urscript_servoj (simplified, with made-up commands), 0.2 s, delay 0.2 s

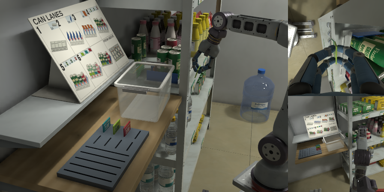R joints 91 -12 102 6 68 -32, 314 -423 93, 9 -37 -92, 48 -80 37, 0, tips 18 -7 147, 18 8 146, -18 7 146, -18 -8 146. Torso joints 65. Base. Camera 1387 407 600, -59 -68 -44, -75 66 -1
servoj([1.5819, -0.2041, 1.7831, 0.0984, 1.1828, -0.5507])
rq_move(255)
set_thumb([0.018, -0.007, 0.147])
set_index([0.018, 0.008, 0.146])
set_middle([-0.018, 0.007, 0.146])
set_ring([-0.018, -0.008, 0.146])
set_torso([0.065])
set_base([0.000, 0.000, 0.0000])

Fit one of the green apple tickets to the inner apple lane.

servoj([1.6593, -0.0724, 1.7446, 0.1429, 1.0097, -0.6635])
set_thumb([0.018, 0.005, 0.141])
set_index([0.018, -0.007, 0.140])
set_middle([-0.018, -0.007, 0.140])
set_ring([-0.018, 0.008, 0.138])
set_base([0.000, 0.000, 0.0001])
